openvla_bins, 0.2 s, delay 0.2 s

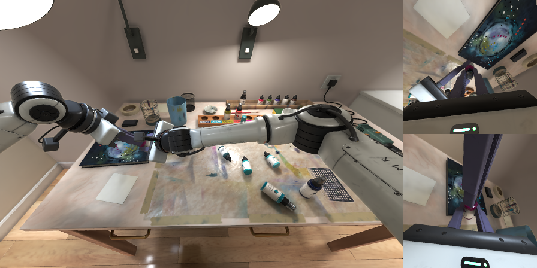R -227 39 536, -68 9 73, 17 -95 27, 32. L -236 22 486, 23 31 92, -79 -50 36, 23. Base. Head -2 42. Camera 460, 0 -74 -67

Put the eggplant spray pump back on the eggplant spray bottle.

128 128 128 128 128 128 50 128 128 128 147 154 205 33 128 128 128 128 128
